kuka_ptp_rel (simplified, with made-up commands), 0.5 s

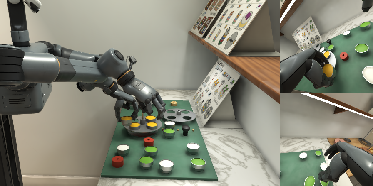R joints 81 105 -84 143 55 -72 123, 524 -291 214, 26 22 -94, 64 -77 0, 56, tips 17 10 124, 27 83 125, 6 83 125, -13 40 66. L joints 74 24 -77 117 42 -109 116, 457 -97 115, 1 -1 -100, -97 -26 0, 43, tips 16 -16 123, 26 -76 124, 6 -76 124, -13 -41 59. Torso joints 652. Base. Camera 344 -1139 561, 15 94 -31, 99 -16 0

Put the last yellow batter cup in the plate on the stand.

R: PTP_REL {A1 0.88, A2 0.06, A3 -0.71, A4 -0.16, A5 0.28, A6 0.08, A7 -0.23}
L: PTP_REL {A1 11.70, A2 15.31, A3 -7.48, A4 5.61, A5 16.55, A6 4.30, A7 17.25}
L: GRIP(28.4)
L: SET_ring({ring_x -0.1, ring_y -0.9, ring_z -1.3})
SET_torso({t1 -1.7})
